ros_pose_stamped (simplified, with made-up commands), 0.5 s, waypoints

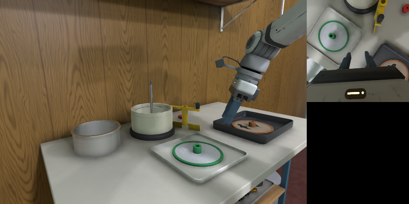R 358 -141 83, 31 17 -93, 48 -88 0, 42. Camera 136 413 262, 68 -70 -22, -72 -69 -3
pose: {position: {x: 0.3582, y: -0.1415, z: 0.0827}, orientation: {x: -0.953, y: -0.242, z: -0.176, w: 0.047}}
gripper: {position: 0.0425}

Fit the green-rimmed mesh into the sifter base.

pose: {position: {x: 0.3788, y: -0.0076, z: 0.0594}, orientation: {x: -0.827, y: -0.508, z: -0.203, w: 0.129}}
